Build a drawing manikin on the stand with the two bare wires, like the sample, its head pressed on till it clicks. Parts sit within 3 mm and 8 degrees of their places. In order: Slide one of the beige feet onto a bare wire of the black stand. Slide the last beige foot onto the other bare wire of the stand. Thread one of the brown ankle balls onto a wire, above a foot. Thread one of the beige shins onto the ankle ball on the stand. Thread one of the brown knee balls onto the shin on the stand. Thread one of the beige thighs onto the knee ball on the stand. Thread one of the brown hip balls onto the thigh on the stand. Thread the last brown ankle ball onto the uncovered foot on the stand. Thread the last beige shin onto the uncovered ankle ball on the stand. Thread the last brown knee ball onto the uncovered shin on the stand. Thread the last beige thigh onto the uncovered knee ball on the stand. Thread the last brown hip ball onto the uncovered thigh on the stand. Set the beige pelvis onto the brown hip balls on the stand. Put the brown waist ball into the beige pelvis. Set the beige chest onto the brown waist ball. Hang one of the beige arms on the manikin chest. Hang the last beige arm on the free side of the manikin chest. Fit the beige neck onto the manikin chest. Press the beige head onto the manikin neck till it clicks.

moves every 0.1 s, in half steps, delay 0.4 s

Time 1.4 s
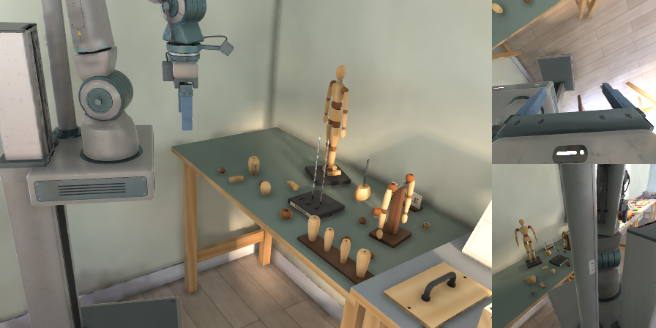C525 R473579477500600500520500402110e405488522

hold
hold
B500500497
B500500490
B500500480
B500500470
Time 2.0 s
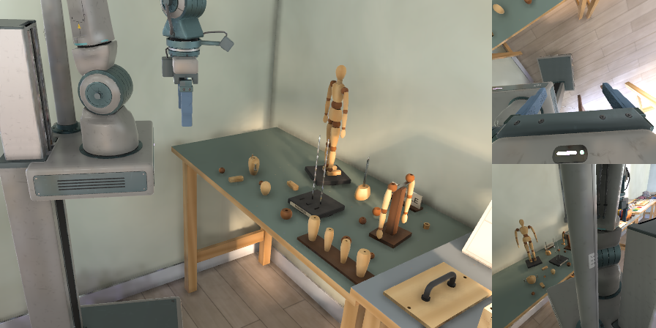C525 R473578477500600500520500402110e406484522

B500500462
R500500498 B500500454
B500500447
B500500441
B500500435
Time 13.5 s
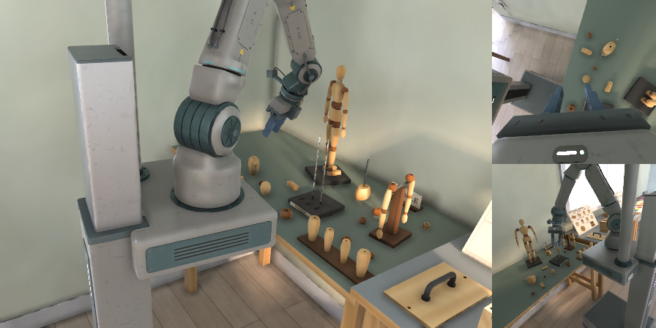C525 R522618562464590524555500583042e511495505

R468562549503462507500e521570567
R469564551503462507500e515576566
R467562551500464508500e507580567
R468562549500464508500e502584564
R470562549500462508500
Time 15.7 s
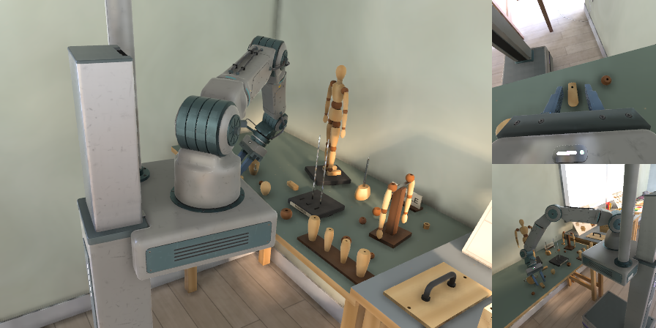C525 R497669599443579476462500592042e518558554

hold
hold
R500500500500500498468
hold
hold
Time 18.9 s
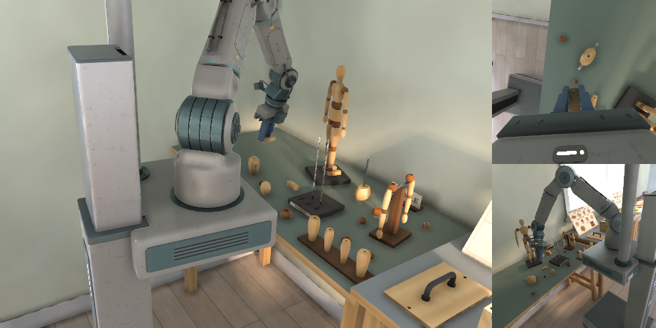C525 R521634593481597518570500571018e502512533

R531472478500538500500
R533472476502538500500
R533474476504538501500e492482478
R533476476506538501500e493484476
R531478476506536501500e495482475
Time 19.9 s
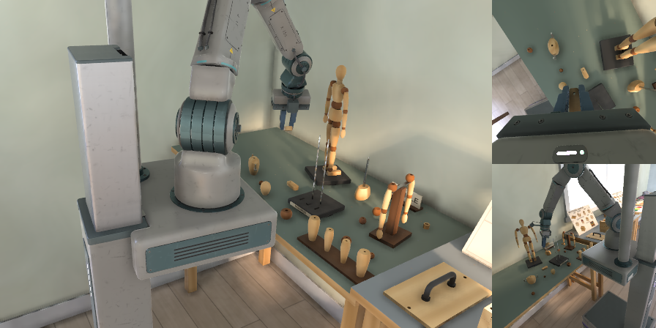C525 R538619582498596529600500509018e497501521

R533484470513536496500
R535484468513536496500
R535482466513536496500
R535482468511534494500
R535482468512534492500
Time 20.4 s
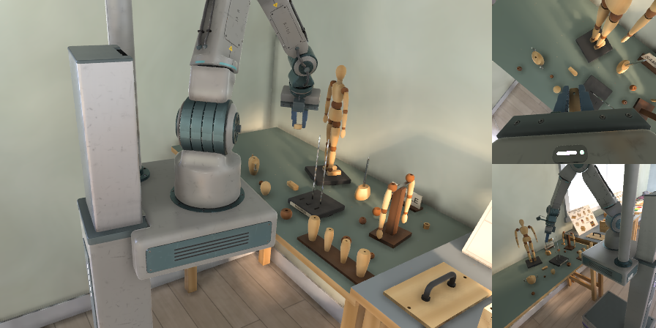C525 R547614574510592537597500475018e497496513

R535484468512534492500
R527488475509528496500
R518490483505518497500
R515492489503514496500
R511496484503514496500e530494471
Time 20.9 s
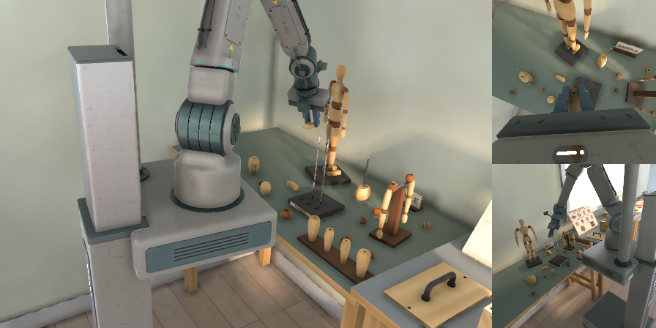C525 R556610566527587541584500445018e499492504

R514498482503514496500e547494456
R523490478507520495500e541494457
R527488475507528493500e522496470
R525498476508526491500e517500485
R520518480505520493500e524508501
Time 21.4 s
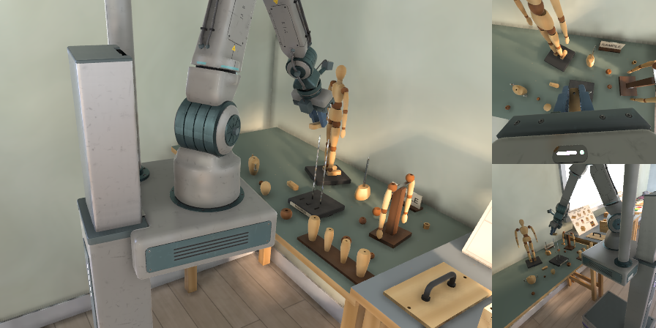C525 R561608561537584539573499432018e502490497

R513520488503512496500
hold
hold
hold
hold
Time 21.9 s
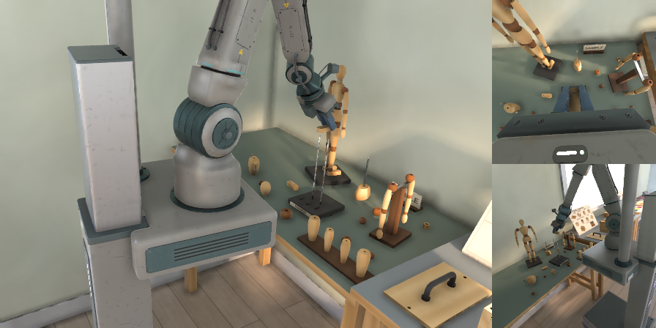C525 R567608555550579535558500419018e510490491

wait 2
R500502500
R502504500
R502506500
R502510500500498500500
R502512500
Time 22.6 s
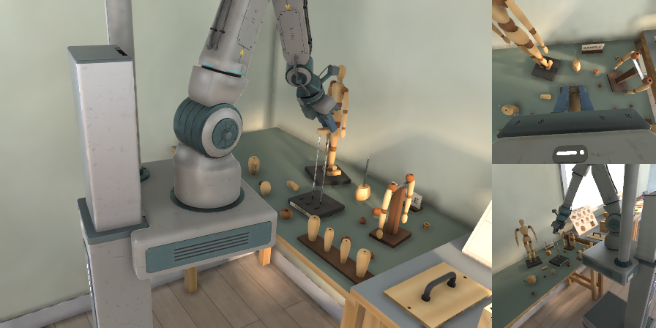C525 R567609555550579535557500418018e511490492

R502512500
R502510500
R502512500500498502500
R504512501
R502512500
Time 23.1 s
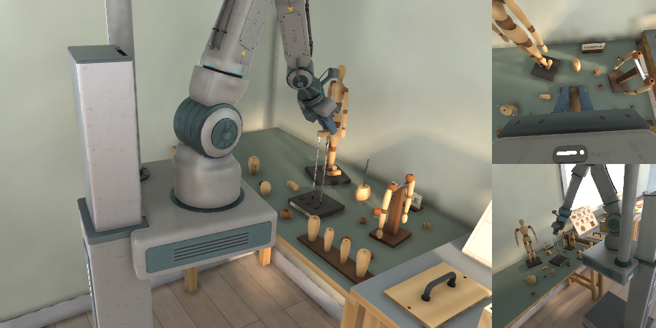C525 R568611555550579535558500419018e513491492

R500510500
R500512500
R500512500
R500512500
R500508500
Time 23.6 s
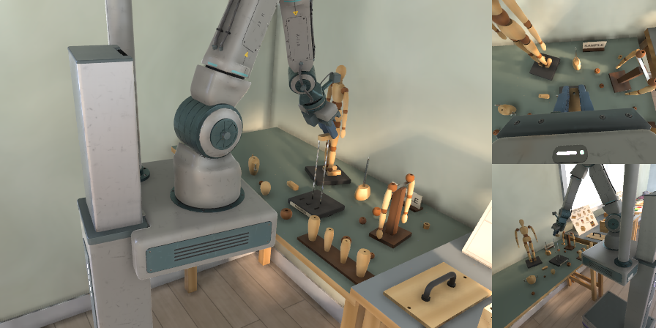C525 R568614556549580536559500419018e517493494

R500506500
hold
hold
hold
R500530498
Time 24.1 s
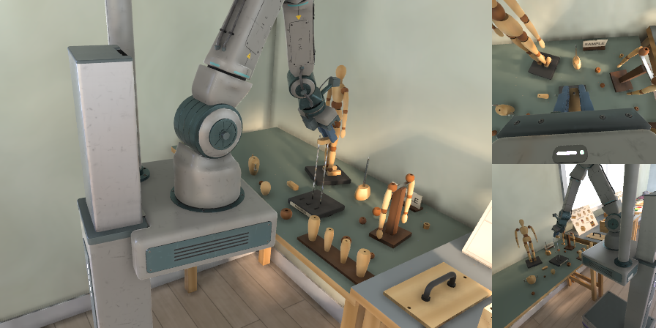C525 R568617556549580536559500419018e520494495

R500562498
R502588500
R500598500
R500604500
R500604500
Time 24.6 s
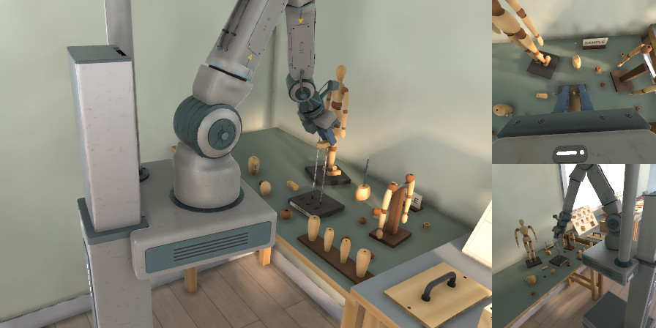C525 R568621555549580536559500419018e522496496

R500604500e578596536
R500602498e571600533
R500594498e557594530
R500582500e542582525
R500560500
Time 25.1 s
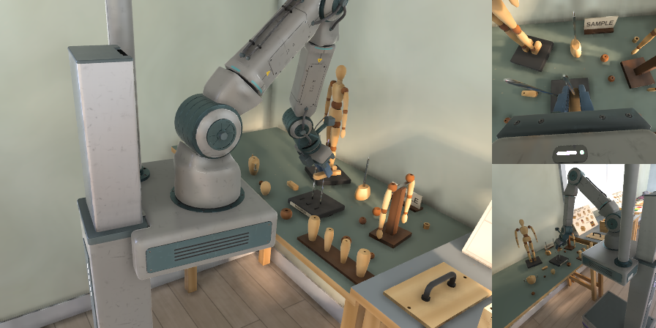C525 R568647556549580536559501419018e544515506

R500538498
R498516498
hold
hold
R500500500500500500500
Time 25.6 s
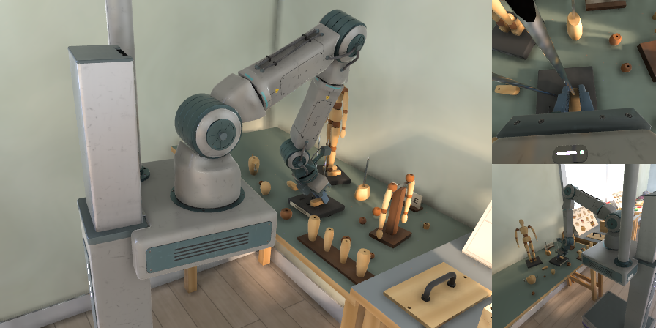C525 R568669556549580536559501419018e557537513

hold
hold
hold
R500500500500500500510
R500500500500500500507
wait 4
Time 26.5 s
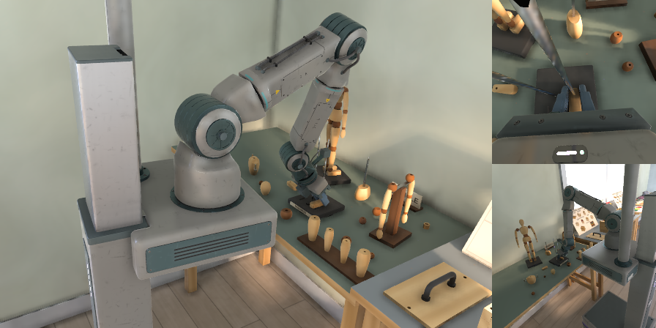C525 R568669556549579536559501419028e558539514

R486482489
R469462480500500500540
R447448481500502500540
R428450494500504500540
R416468520500504500510
R414488544500506500500
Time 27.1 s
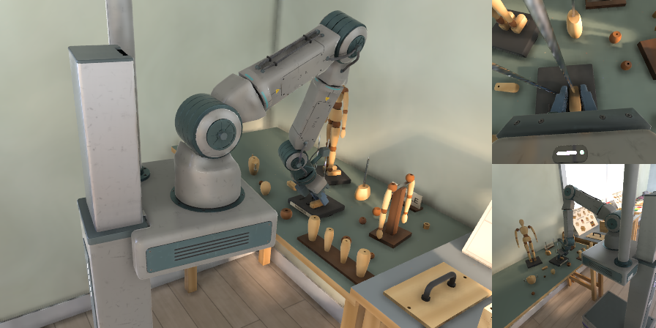C525 R566667554549579536559501419025e558538514

R423498568498508500500e448510567
R439502582498508500500
R467508593500508500500
R493518598500508500500
R515526599500508500500
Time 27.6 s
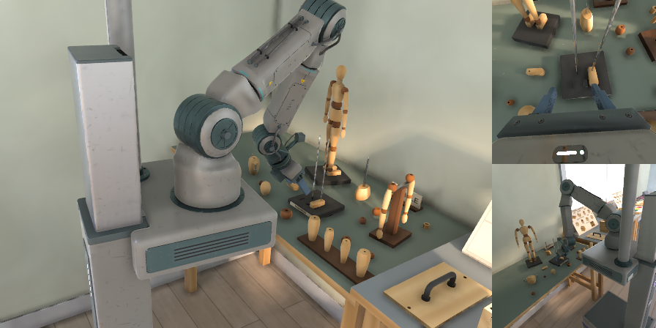C525 R547659559550579534555501417069e547530521

R525532591500506500500e493548533
R527534567502504498500
R522534541
R513522519500500500500
R505508505
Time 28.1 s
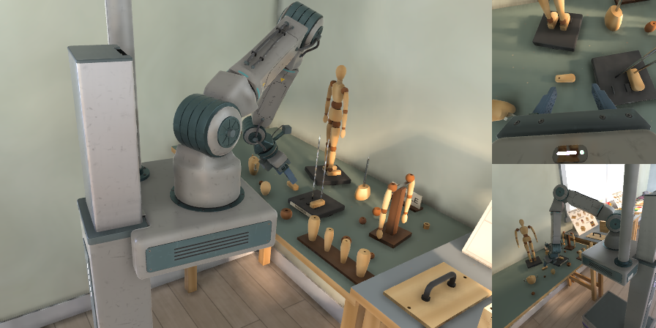C525 R543663583553579529549500413069e536536535

hold
hold
hold
hold
hold
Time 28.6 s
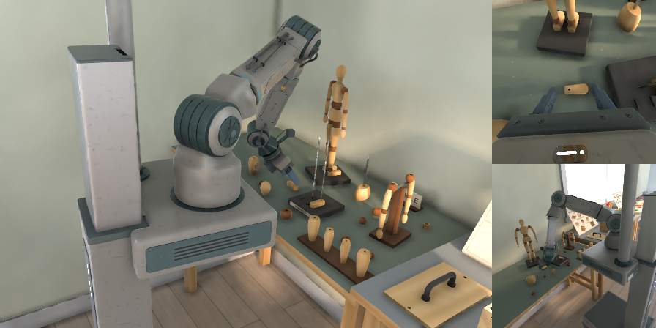C525 R547669591554579529548500412069e537544539

R508512500502502500500
R516522501
R518528502
R511524504500500498500
R505516503
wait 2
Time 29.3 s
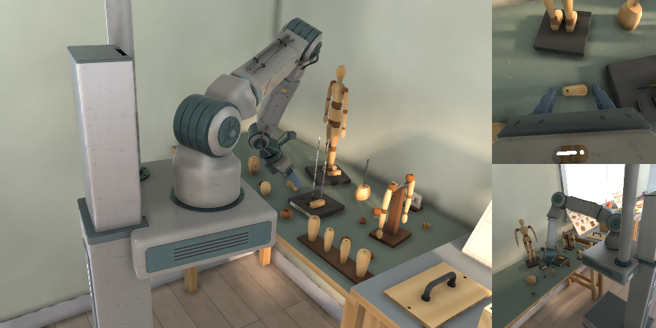C525 R548671591554579529547500412069e538546539

R500498498500500500474
hold
hold
R500500500
hold
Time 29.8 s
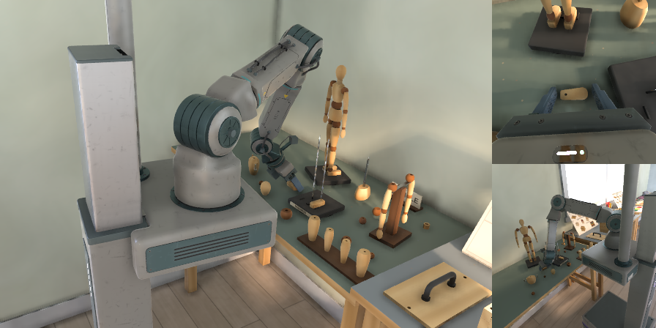C525 R550674592555579529547500412069e538550541

hold
R500474498500504500500
R501446494500508500500
R504432489500520500500e492446480
R507434483500530500500
R508438479500536500500
R506438479500538500500
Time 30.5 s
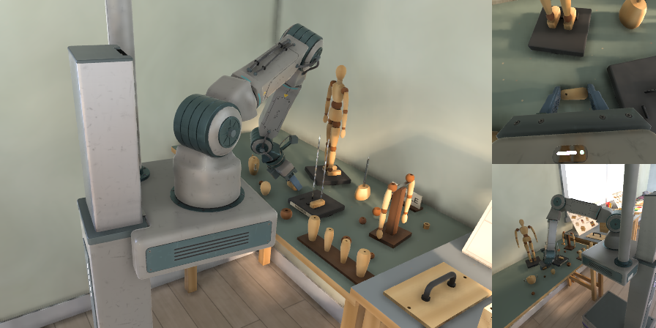C525 R550671592555578528545500411052e537545539

R507440477500538500500
R509440477500538500500
R509442477500538500500
R509442475498538500500
R509442473498538500500
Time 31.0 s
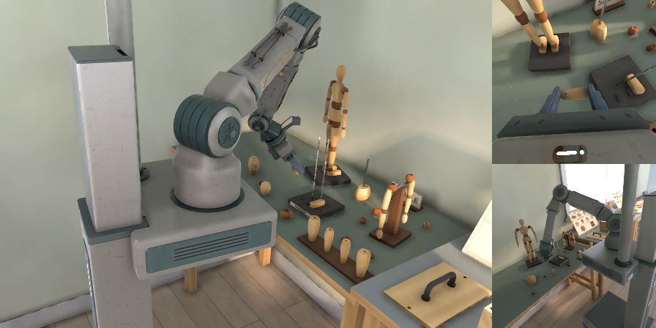C525 R552656587560579514521500402052e535535536

R507442473500538500500
R508444471500538500500
R508446469500538500500
R509446467500536500500
R509446465500536500500
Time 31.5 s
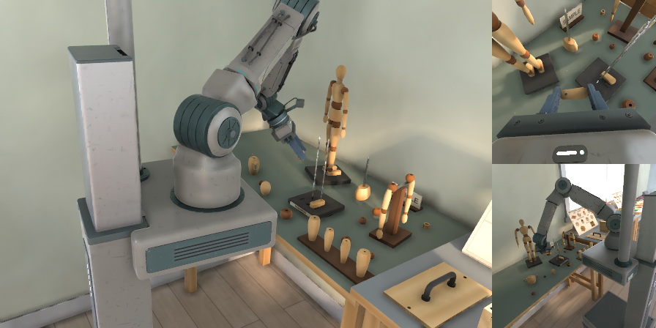C525 R554640581561579492487500401052e532526531

R511446464498538500500
R511448464498538500500
R509450463500538500500
R510448461500538500500
R510450461500538500500
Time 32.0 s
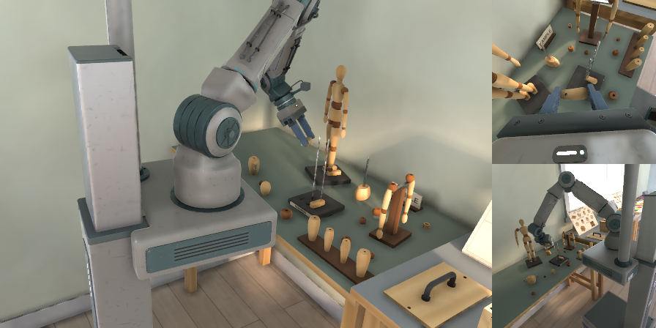C525 R556625572555579472455500411052e532519525

R509456465498536500500
R505482473498526500500
R504506480500518500500
R504512491
hold
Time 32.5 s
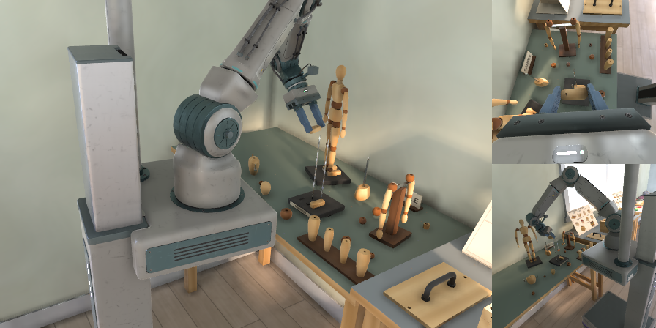C525 R558612562542579455427500432052e531513518

R500500500500500500500
hold
hold
hold
hold
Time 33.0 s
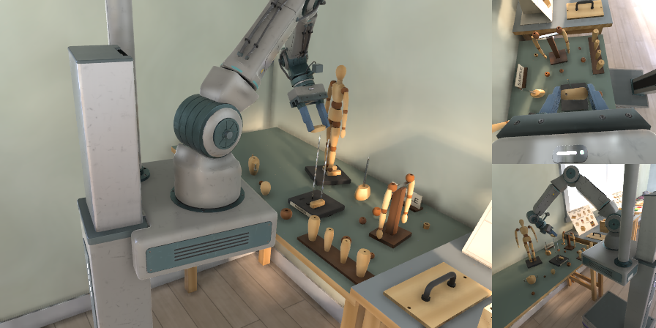C525 R559610558535579449418500443052e533513517

R500502500
R498504500
R498508500
R498510498
R500510498
R500510498
R498512498
R498514498
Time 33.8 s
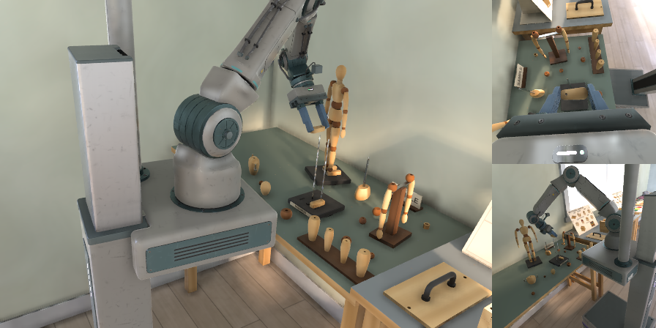C525 R559611558535578449418500443052e533513517

R500512500
R500512500
R500510500
R500508500
R500506500
